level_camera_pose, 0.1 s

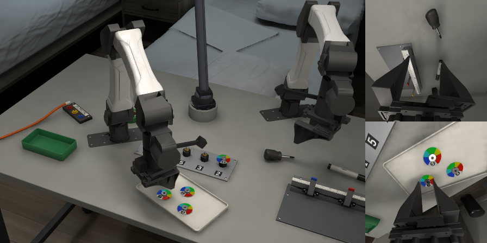R -13 816 882, 0 100 1, 54 1 -84, 30. L 355 722 986, -1 100 -1, 66 2 75, 75. Camera 861, 2 57 82, 100 -3 0
R497704471500600501554501416030 L589681497499600499566502575075

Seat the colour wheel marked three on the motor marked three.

R494705469500600501551501414030 L589681497499600498566502575075
